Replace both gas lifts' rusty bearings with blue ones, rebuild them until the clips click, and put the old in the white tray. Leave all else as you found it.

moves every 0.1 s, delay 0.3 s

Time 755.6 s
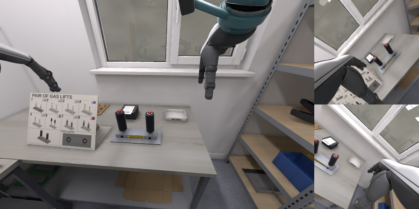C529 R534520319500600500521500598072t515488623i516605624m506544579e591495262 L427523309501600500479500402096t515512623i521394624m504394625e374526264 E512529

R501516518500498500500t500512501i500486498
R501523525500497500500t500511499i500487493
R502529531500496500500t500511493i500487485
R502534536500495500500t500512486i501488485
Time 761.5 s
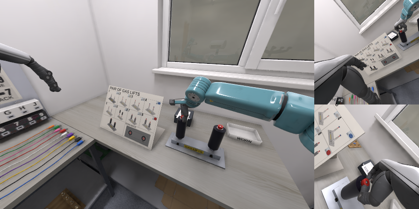C529 R536578361500600500510500600009t517528607i518562608m506544574e584529283 L427523309501600500479500402096t515512623i521394624m504394625e374526264 E512529

Rt503524485i505476483
Rt503527483i504475480m500500497
R499500500t503528482i503473480m500500497
Ri504473479m500500497
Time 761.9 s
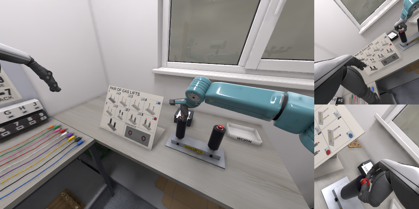C529 R536578361500600500510500600006t518531606i521560608m506544572e584529283 L426523309501600500479500402096t515512623i521394624m504394625e374526264 E512529

R501498500500501500500t505528481m500500497
R501495500i506472478m500500497
R501491500
R501486500i506472477m500500497
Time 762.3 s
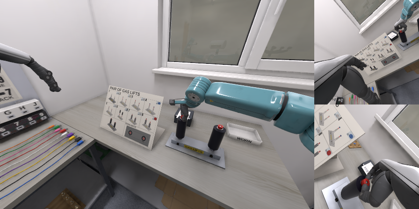C529 R536578361500600500510500600006t517532607i519561609m506544569e584529283 L427523309501600500479500402096t515512623i521394624m504394625e374526264 E512529

R500482500
R499488500
R499493501m500501498
hold
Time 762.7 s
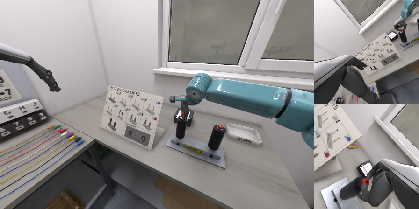C529 R536574361500600500510500599006t518532608i518561609m506544565e584527282 L427523309501600500479500402096t515512623i521394624m504394625e374526264 E512529

hold
hold
R505500492500497500500t503526481i506473479
R512500483500495500500t502523484i505476482m500501499
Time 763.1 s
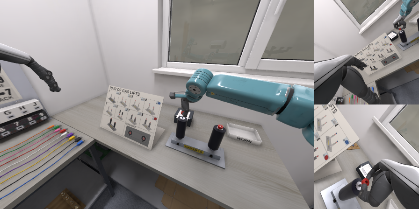C529 R536571361500600500510500599006t518532608i518561609m506545563e583526282 L427523309501600500479500402096t515512623i521394624m504394625e374526264 E512529

R520508472500492500500t501519488i504479486m500501498
R525518464500490500500t501515491i503483489
R528526460500488500500t500511493i502486491
R528527459500488500500t500508495i501489493
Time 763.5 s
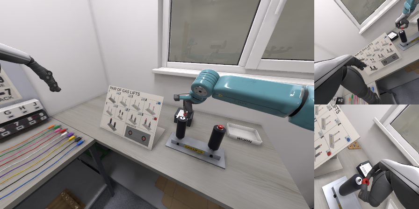C529 R539572356500600500506500600007t518532608i518561609m506545562e588526280 L426523309501600500479500402096t515512623i521394624m504394625e374526264 E512529

R528528459499488500500t500506496i502490494m500500501
R528528459499488500500i502491495
R528528459499488500500t500505497i502492496
R528528459499488500500i501492496
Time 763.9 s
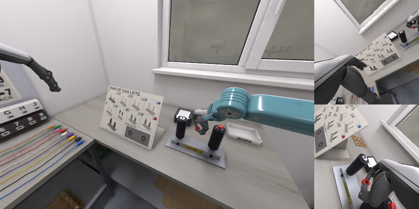C529 R551582340500600501489499599007t518531607i518561609m506546561e608530270 L426523309501600500479500402096t515512623i521394624m504394625e374526264 E512529

R528529460499489500500t500504497
R526532462499489500500i501493496
R522538467499490501500e518514464
R518544474500492500500t499504498e511515474
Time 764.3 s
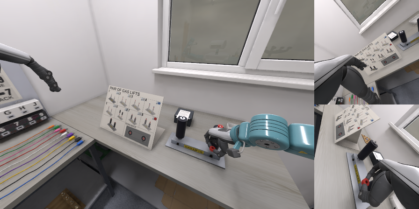C529 R562594323500600501472499596007t518531607i518561609m506546562e623537254 L426523309501600500479500402096t515512623i521394624m504394625e374526264 E512529

R511543483500496500500
R506539492499498500500
R502530498
R500521499
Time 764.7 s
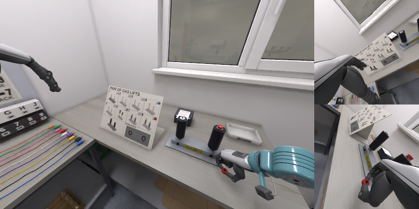C529 R571610310500600501460499592007t518531607i518561609m506546562e631543239 L426523309501600500479500402096t515512623i521394624m504394625e374526264 E512529

R500513500
R500508500
R500504500
hold
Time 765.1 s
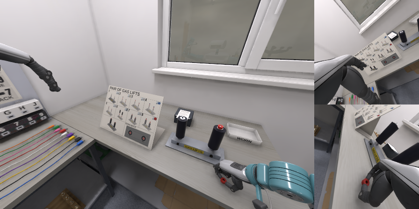C529 R572621308500600500459500591007t518531607i518561609m506546562e631549238 L426523309501600500479500402096t515512623i521394624m504394625e374526264 E512529

hold
R500501500t500503498i501495497
Rt500501499i500498499
Rt500499500i500501500
R500499500t500498500i500501500
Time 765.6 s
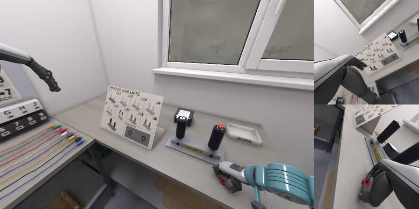C529 R572623309500600500459500591007t518531607i518561609m506546562e631550239 L427523309501600500479500402096t515512623i521394624m504394625e374526264 E512529

R500494500t500497500i500502500
R500487501t500497500i500502500
R500476502500502500500t499495500i499507500m500499502
R500465504500505500500t499492501i499510499m500499505
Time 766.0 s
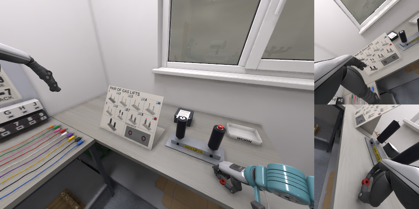C529 R572623308500600500459500591010t518529607i518562609m506546562e631550239 L426523309501600500479500402096t515512623i521394624m504394625e374526264 E512529

R501455507500509500500t499494500i499508499m500499506
R501448510500512500500t500497499m500500506e499478503
R501445511500514500500t500500499i500501500m500500506e497476506
R500444512500514500500m500499505e495475509
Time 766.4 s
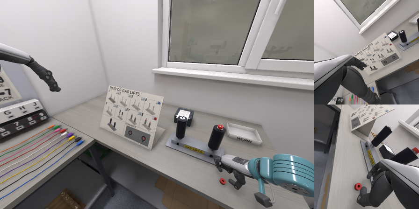C529 R572611310500600500464500593020t517522607i517571608m506545565e632546238 L426523309501600500479500402096t515512623i521394624m504394625e374526264 E512529

R500446514500515500500m500499504
R501447518500516500500
R502454527500517500500
R503463537500517500500
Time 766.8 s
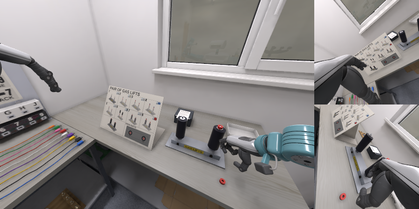C529 R572589315500600500483500598022t517521606i517573608m506544573e631537240 L427523309500600500479500402096t515512623i521394624m504394625e374526264 E512529

R504480546500517500500
R504495549500515499500
R503507540500511499500e479496527
R502512526501507500500e486499517
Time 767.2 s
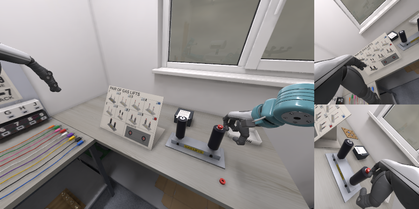C529 R573571327499600500507500600022t517521606i517573608m506543574e625529249 L427523309500600500479500402096t515512623i521394624m504394625e374526264 E512529

R502509513e495503507
hold
hold
hold
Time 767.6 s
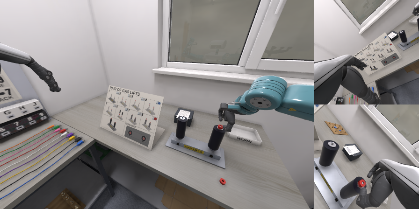C529 R574573341499600500521500598022t517521606i517573608m506543574e617527260 L427523309501600500479500402096t515512623i521394624m504394625e374526264 E512529

hold
R500503500t500505500i500495500
R499507500
R499509500i500495500
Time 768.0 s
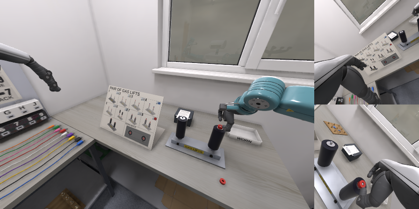C529 R574573342500600500521500598022t517521606i517573608m506543574e616527261 L426523309501600500479500402096t515512623i521394624m504394625e374526264 E512529

R500510500i501495500
R500508500i501495500
R500505500t501502500i501495500
Rt501503500i501495500
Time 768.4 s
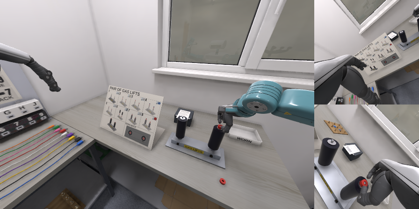C529 R574576342500600500521500598015t517526607i517568608m506543574e616528261 L427523309501600500479500402096t515512623i521394624m504394625e374526264 E512529

Rt500504500i500495500
Rt500504500i500499500
Rt500501500i500499500
Rt501509495i502489494m500500499
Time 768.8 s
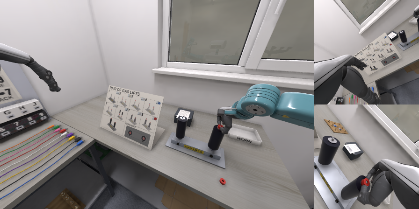C529 R574578342500600500521500598009t518528607i518562608m506543574e617529261 L426523309501600500479500402096t515512623i521394624m504394625e374526264 E512529

Rt502520489i504479486m500500497
Rt503527483i506474479
Rt503524486i505476482m500500497
Rt503526483i506474479m500500497
R500500500m500500497
R500498500m500500497
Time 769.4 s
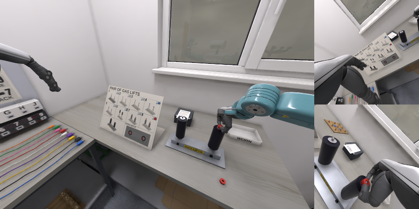C529 R574578342500600500521500598006t518531606i518561608m506544572e617529261 L426523309501600500479500402096t515512623i521394624m504394625e374526264 E512529

R500494500m500500497
R500490500
R500486500m500500497
R500485500
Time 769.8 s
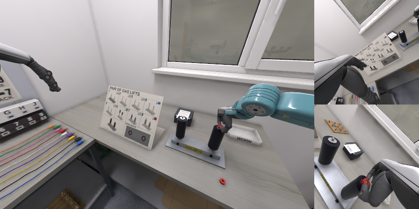C529 R574578342500600500521500598006t518532607i518561609m506544568e617529261 L426523309501600500479500402096t515512623i521394624m504394625e374526264 E512529

R500489501t502524484i506474480m500501497
R500493501t501520487i505477483
Rt501516490i505480486m500501497
Rt500512492i503483489
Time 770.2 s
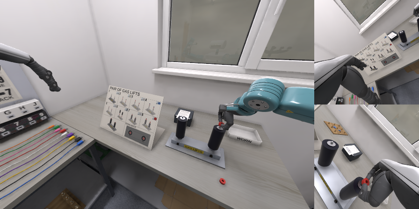C529 R574573342500600501521499598006t518532607i518561609m506544565e616527261 L427523309501600500479500402096t515512623i521394624m504394625e374526264 E512529

Rt500510494i503485491m500501499
hold
R498496496500499500500t499507496i501489493m500500501
R496490490500496499500t499504497i502491495
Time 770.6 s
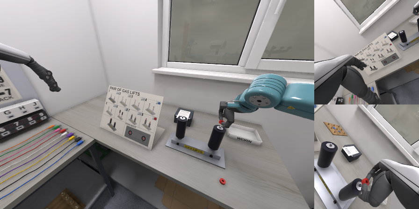C529 R574571342500600500521500598006t518532607i518561609m506545561e616527261 L426523309501600500479500402096t515512623i521394624m504394625e374526264 E512529

R492491480500492499500t499503498i502493496
R487500471500486500500t499501498i501494496
R485515467499483501500t499500499
R487529469499481500500i501495497m500500501
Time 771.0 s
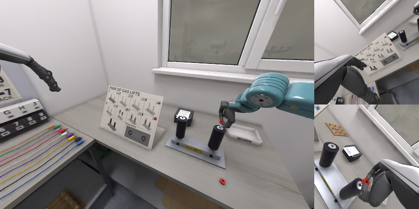C529 R574570340500600500519500598007t518532607i518561609m506545562e617526260 L426523309501600500479500402096t515512623i521394624m504394625e374526264 E512529

R488539474500481500500
R489544476500481500500t499500499i501496498
R490546477499481500500i500497498m500500502e510519488
R491548478499481500500t499500500m500499503e508518489
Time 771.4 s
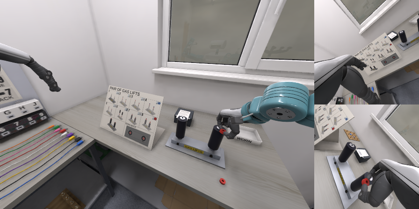C529 R568575328500600500496500600008t518531606i518561608m506545562e623529253 L426523309501600500479500402096t515512623i521394624m504394625e374526264 E512529

R492550482500483501500i500497499m500499503
R493552485500487501500m500499503
R496551490500492500500
R498545495500495500500
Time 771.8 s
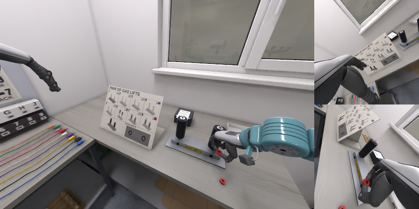C529 R564594318501600500469500595008t517530606i518561608m506545564e627538248 L426523309501600500479500402096t515512623i521394624m504394625e374526264 E512529

R499534498m500500501
R499525499
R500517500
R500511500
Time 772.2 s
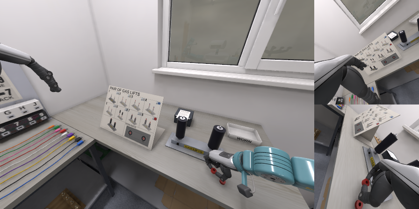C529 R562615314500600500456500590008t517530607i518561608m506544567e627548247 L427523309501600500479500402096t515512623i521394624m504394625e374526264 E512529

R500505500
hold
R500500501
hold
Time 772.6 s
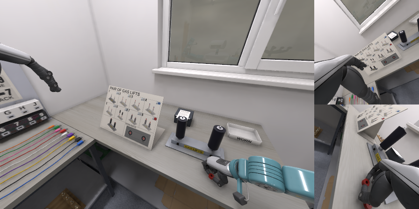C529 R562623313500600500456500590008t517530607i518561608m506544568e626552248 L427523309501600500479500402096t515512623i521394624m504394625e374526264 E512529

R500500500
Ri500498499
Ri500499500
R500501500t500499500i500501500
Rt500498500i500501500
R500500500t500497500i500502500
